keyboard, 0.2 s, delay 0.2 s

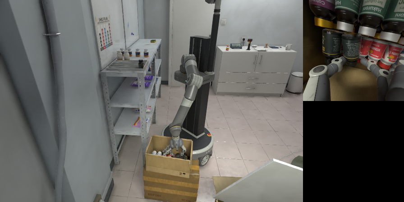R 193 1136 1200, 10 100 0, -99 10 9, 41, tips 0 -33 176, 30 125 157, 0 31 178, -30 121 160. Base. Camera 1577, -1 46 89, 100 3 0

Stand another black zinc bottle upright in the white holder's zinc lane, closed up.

> x16 thumb 0 1 0
